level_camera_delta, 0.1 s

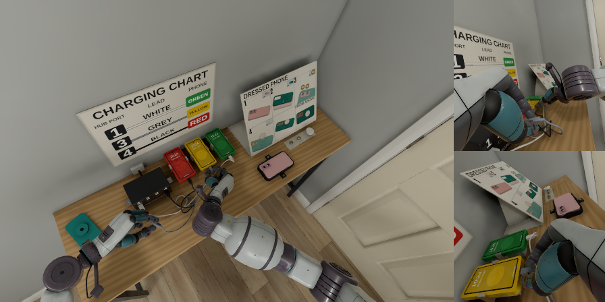R 18 881 418, -40 53 75, 90 9 42, 2, tips 21 43 153, 24 74 155, 9 56 79. L -173 804 185, 63 71 32, -25 58 -78, 0, tips 22 -44 153, 24 -69 155, 8 -55 83. Base. Camera 926, 8 86 51, 100 -9 0

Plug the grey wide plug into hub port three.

R503486494500500500502t500498500i500500500m500499501 L500500500500500500501t501496499i500504499m500500499 B500500500
